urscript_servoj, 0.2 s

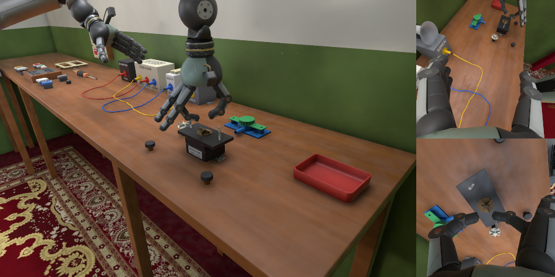R joints 117 21 -118 103 -67 21 6, 518 -98 90, 0 0 -100, -96 28 0, 21, tips 0 -21 129, 23 99 132, 0 19 131, -23 103 129. L joints 20 81 -4 109 -69 37 147, 485 319 190, 24 -77 -59, -93 -37 9, 126, tips 0 76 145, 23 -74 147, 0 -74 147, -23 -74 147. Torso joints 613. Base. Camera 198 -604 335, 49 75 -44, 82 -56 -5
servoj([2.0422, 0.3717, -2.0680, 1.7934, -1.1635, 0.3597, 0.0992]) # right
rq_move(212) # right
set_thumb([0.000, -0.021, 0.129]) # right
set_index([0.023, 0.099, 0.132]) # right
set_middle([0.000, 0.019, 0.131]) # right
set_ring([-0.023, 0.103, 0.129]) # right
servoj([0.3422, 1.4187, -0.0753, 1.8947, -1.1967, 0.6411, 2.5734]) # left
rq_move(0) # left
set_thumb([0.000, 0.076, 0.145]) # left
set_index([0.023, -0.074, 0.147]) # left
set_middle([0.000, -0.074, 0.147]) # left
set_ring([-0.023, -0.074, 0.147]) # left
set_torso([0.613])
set_base([0.000, 0.000, 0.0000])

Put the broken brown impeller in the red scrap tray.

servoj([2.0283, 0.3696, -2.0667, 1.7886, -1.1640, 0.3493, 0.1329]) # right
rq_move(211) # right
set_thumb([0.000, -0.020, 0.129]) # right
set_index([0.023, 0.102, 0.130]) # right
set_base([0.000, 0.000, 0.0002])
